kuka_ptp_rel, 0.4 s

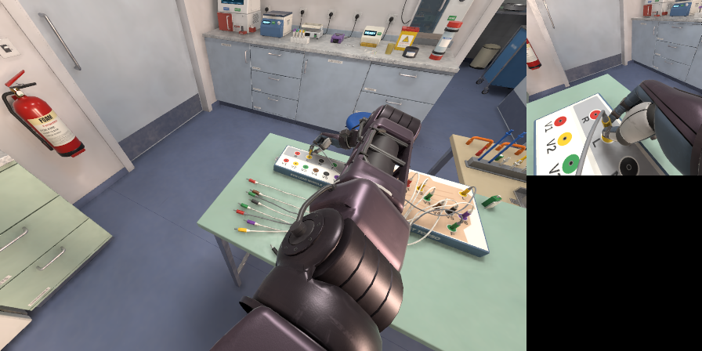R joints 35 93 -114 44 53 61 117, 256 -661 917, 49 51 -71, 72 -70 0, 2, tips 11 29 105, 13 48 106, 5 38 52, -8 36 47, -18 35 43. Torso joints 692. Base. Head -56 48. Camera 93 -70 1412, 37 -56 -74, -83 -55 0

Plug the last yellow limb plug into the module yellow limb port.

GRIP(0.0)
SET_index({index_x 0.0, index_y 0.9, index_z 0.9})
